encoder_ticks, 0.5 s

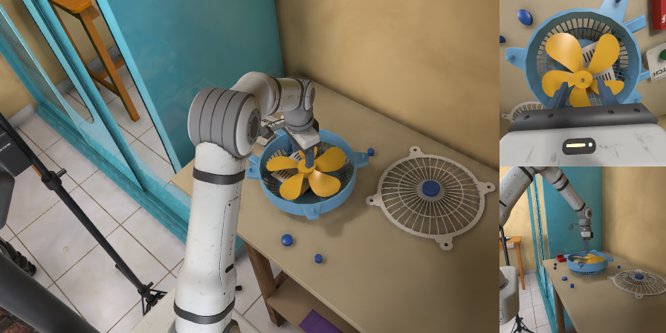R joints -22 35 98 0 47 -140, 576 210 132, 0 1 -100, 32 95 1, 55. Torso joints 521. Camera 20 -334 1095, 36 51 -78, 68 -72 -16
1798,2442,3165,2053,2581,457,55,521

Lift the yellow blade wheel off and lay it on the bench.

1797,2485,3177,2051,2523,473,55,521
